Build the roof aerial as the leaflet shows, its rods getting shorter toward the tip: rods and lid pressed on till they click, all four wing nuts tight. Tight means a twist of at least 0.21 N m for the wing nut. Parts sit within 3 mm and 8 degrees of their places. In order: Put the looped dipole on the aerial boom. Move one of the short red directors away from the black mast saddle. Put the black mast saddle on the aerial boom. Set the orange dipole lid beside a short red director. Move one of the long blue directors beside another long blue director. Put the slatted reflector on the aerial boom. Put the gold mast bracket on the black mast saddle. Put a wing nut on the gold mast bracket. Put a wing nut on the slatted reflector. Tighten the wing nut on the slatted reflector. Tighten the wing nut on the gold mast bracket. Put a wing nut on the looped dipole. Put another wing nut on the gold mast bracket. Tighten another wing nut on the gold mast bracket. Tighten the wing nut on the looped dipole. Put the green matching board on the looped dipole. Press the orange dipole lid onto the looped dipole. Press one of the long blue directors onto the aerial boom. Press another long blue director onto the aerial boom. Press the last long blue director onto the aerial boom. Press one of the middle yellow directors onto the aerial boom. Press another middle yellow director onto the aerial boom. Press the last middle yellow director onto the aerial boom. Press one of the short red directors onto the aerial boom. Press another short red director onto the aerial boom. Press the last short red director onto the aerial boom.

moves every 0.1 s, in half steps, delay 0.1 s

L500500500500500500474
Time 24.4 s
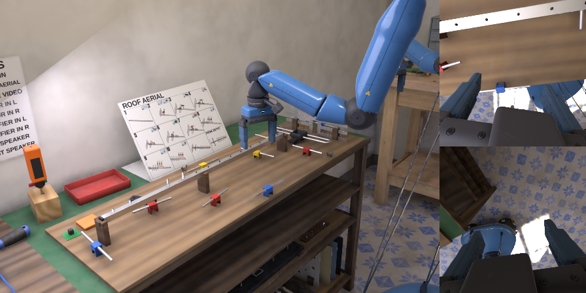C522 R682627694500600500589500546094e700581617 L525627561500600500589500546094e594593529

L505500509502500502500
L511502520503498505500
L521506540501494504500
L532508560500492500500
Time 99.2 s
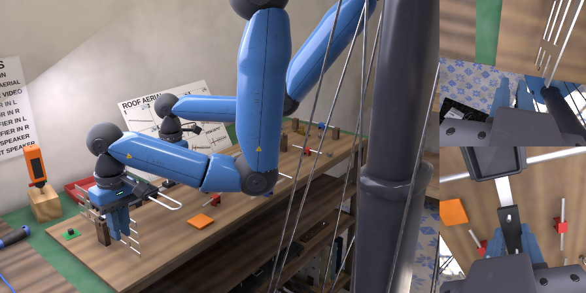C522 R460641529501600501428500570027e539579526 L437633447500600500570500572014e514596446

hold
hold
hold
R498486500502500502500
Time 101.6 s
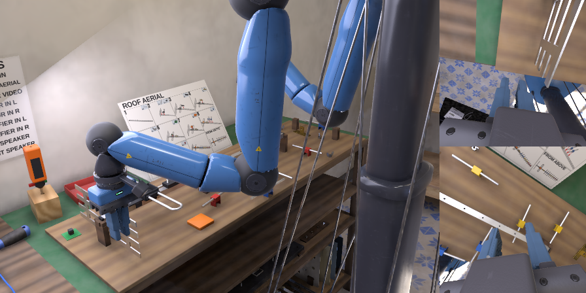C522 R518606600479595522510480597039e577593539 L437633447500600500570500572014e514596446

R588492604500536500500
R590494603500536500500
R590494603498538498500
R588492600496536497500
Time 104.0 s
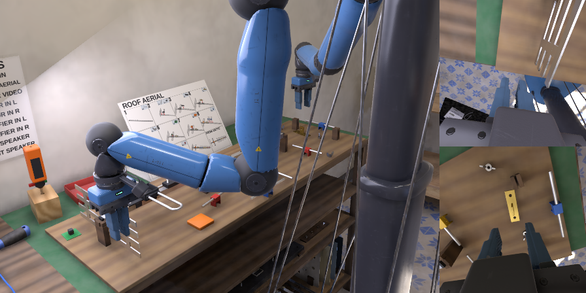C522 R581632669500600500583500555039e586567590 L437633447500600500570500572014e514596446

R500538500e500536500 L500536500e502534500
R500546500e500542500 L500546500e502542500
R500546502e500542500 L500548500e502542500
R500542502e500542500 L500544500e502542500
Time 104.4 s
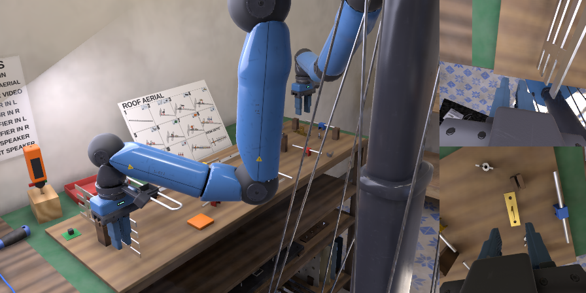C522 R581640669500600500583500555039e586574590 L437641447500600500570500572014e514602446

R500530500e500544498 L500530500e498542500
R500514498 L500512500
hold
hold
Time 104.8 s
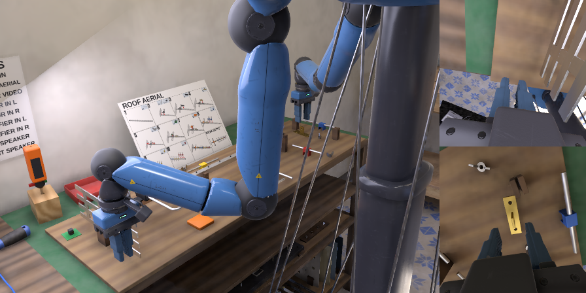C522 R581646669500600500583500555039e586582590 L437647447500600500570500572014e514610446

hold
hold
R500506502500500500483
R500514502
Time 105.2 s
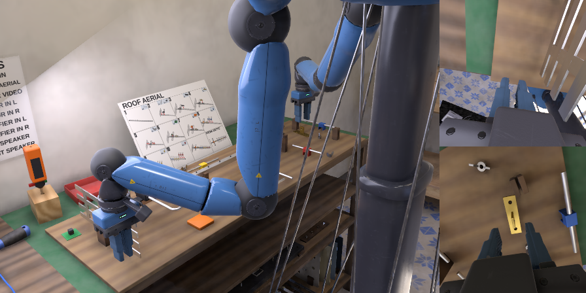C522 R581646669500600500583500555039e586581590 L437647447500600500570500572014e514610446

R502524502
R502532500
R500536500
R500534500502500500500
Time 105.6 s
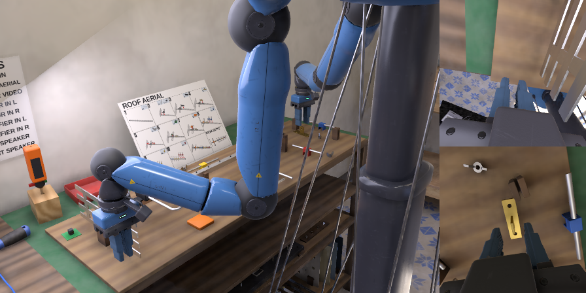C522 R581651670500600499583500555027e586580591 L437647447500600500570500572014e514610446

R500526500
R500516500
R500508500
R500502500
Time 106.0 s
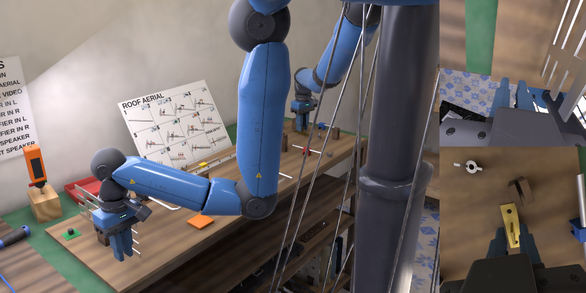C522 R581657670500600500583500555022e586579592 L437647447500600500570500572014e514610446

hold
hold
R500500500500500500478
hold
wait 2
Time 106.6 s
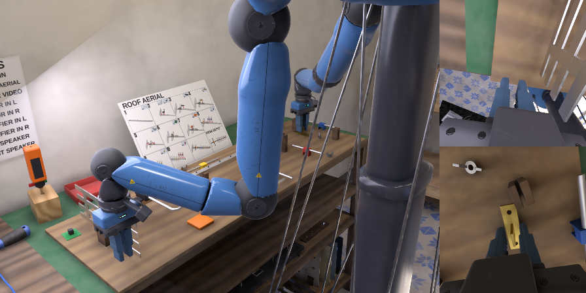C522 R581658670500600500583500555022e586578593 L437647447500600500570500572014e514610446

hold
hold
R500498500
R500490500
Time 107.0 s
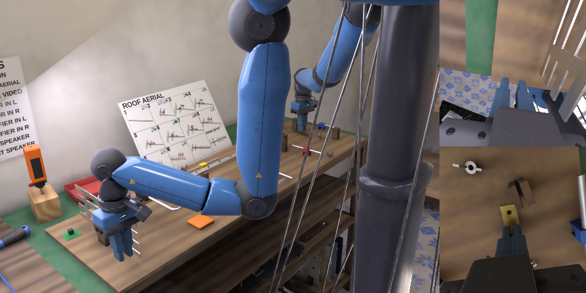C522 R581658670500600500583500555003e586578593 L437647447500600500570500572014e514610446

R500478498
R499456496
R495436493
R483428483500494500500
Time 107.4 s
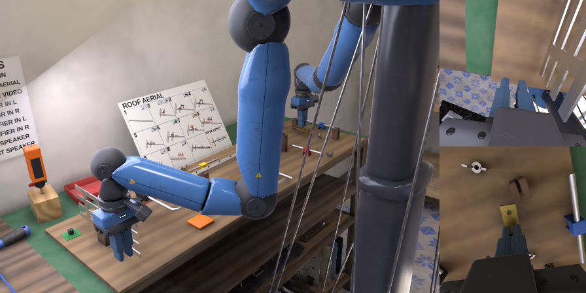C522 R580651669500600501583499555003e586581591 L437647447500600500570500572014e514610446

R469430466498486500500
R451444445498478500500
R434462426498472500500
R420480411498468500500
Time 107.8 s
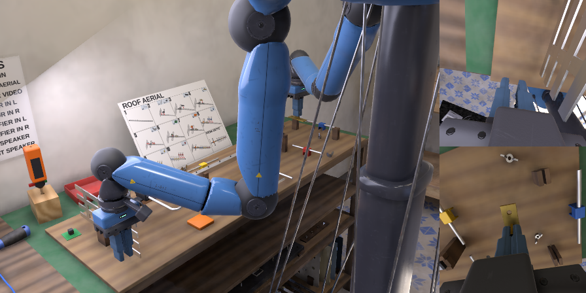C522 R572637660500600501576499565003e584588583 L437647447500600500570500572014e514610446

R413490406500466500500
R411494404504464503500
R409494403510462504500
R409494405511462504500
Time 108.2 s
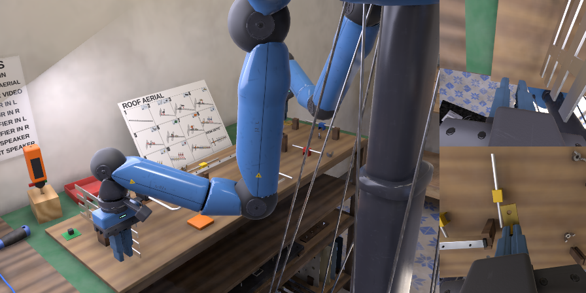C522 R553634640499600503556497583003e578598567 L437647447500600500570500572014e514610446

R409492405511462506500
R409492405509464506500
R407494405507464505500
R407494403505462505500
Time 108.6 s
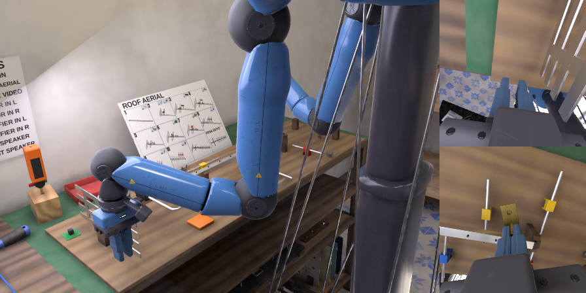C522 R533633619494599511531491595003e576604551 L437647447500600500570500572014e514610446

R409494403503462505500
R409494403502464502500
R407494403502464502500
R407492401502462502500
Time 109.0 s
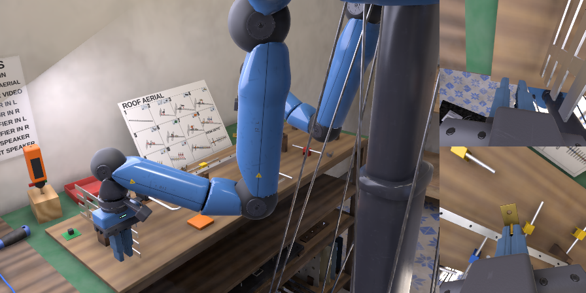C522 R513631598489599512504489599003e573606542 L437647447500600500570500572014e514610446

R407492401500462502500
R407492401498462502500
R409494401498464502500
R409492401498464500500
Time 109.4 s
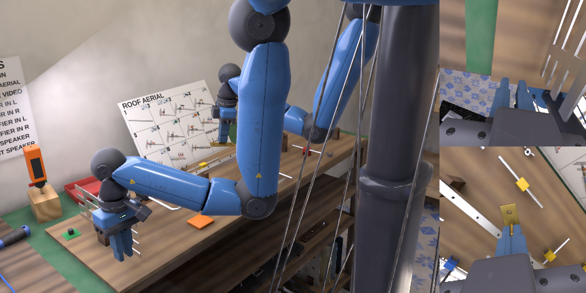C522 R493630576485599508476488596003e567606537 L437647447500600500570500572014e514610446

R410492399499462496500
R410492399499462494500
R410494399497464493500
R415496404497464491500
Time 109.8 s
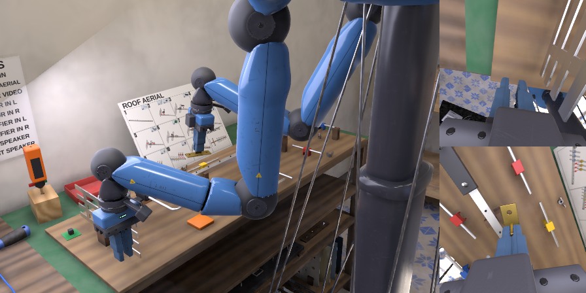C522 R474628554488599504450490586003e555602534 L437647447500600500570500572014e514610446

R422498409498466487500
R436502426498472487500
R453506445498480487500
R472510465497488491500
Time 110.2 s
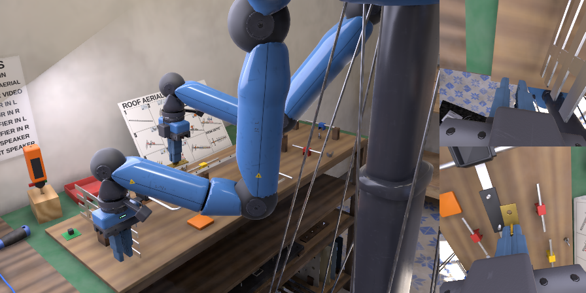C522 R458629536497600501432497573003e538593529 L437648447500600500570500572014e514610446

R487510483499494496500
R497506493
R498500498
hold
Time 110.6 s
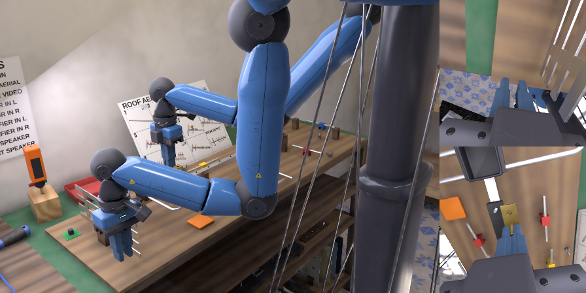C522 R456630533500600500429500570003e533589528 L437647447500600500570500572014e514610446

hold
hold
R502500498
R505500497
R507500495
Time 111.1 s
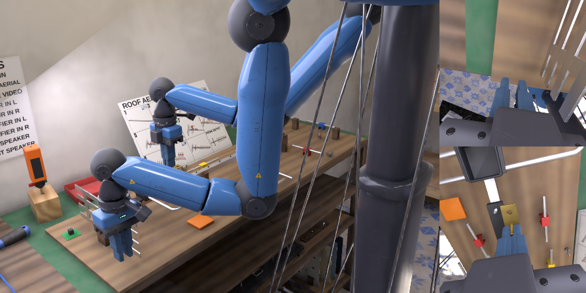C522 R456631533500600500429500570003e534589528 L437648447500600500570500572014e514610446

R507500493
R508500491
R507500493500498500500
R507502493
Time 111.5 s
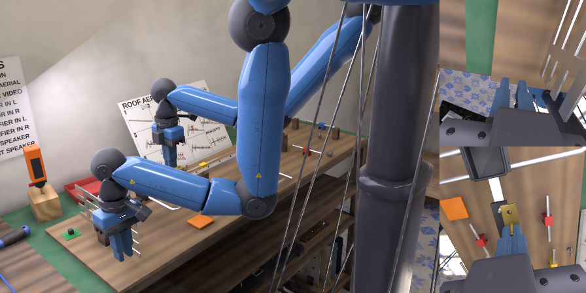C522 R457631531500600500429500570003e535590527 L437647447500600500570500572014e514610446

R509502493
R510500492
R508500491
R505502493
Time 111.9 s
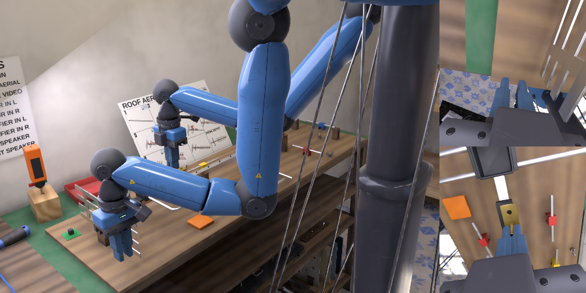C522 R459631530500600500428500569003e536592526 L437647447500600500570500572014e514610446

R505504497500500498500
R502506498
R500508498
R500510500
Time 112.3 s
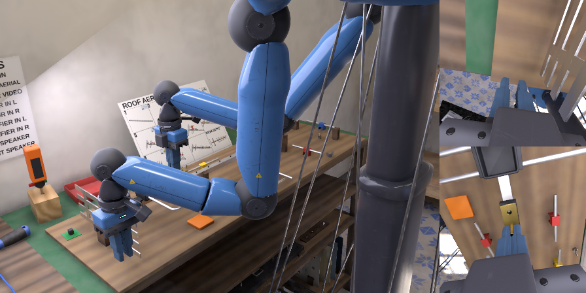C522 R460632529501600500428500569003e537592526 L437647447500600500570500572014e514610446

R502510500
R502510500
R500510500
R500508500
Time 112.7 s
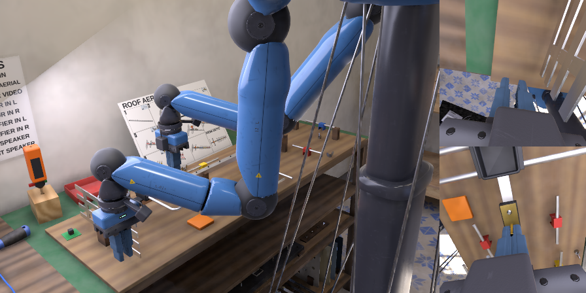C522 R460635529501600500428500569003e538593526 L437647447500600500570500572014e514610446

R500504500
hold
R500504500
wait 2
R500500500500500500500
hold
L500500500
